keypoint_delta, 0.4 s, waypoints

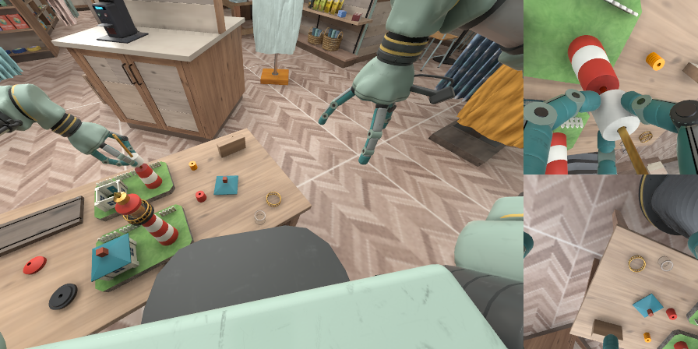R 217 256 323, 0 100 0, -92 0 -39, 142, tips 0 -82 147, 71 41 147, -71 41 147. L -446 432 406, 41 90 13, 7 -17 98, 31, tips 0 19 146, 16 -10 147, -25 -20 149. Base. Camera 1338, 0 79 62, 100 0 0

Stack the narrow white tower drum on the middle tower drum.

R500500500m500500500 L501525500498503486500498515t500489496m511513495 B500500500
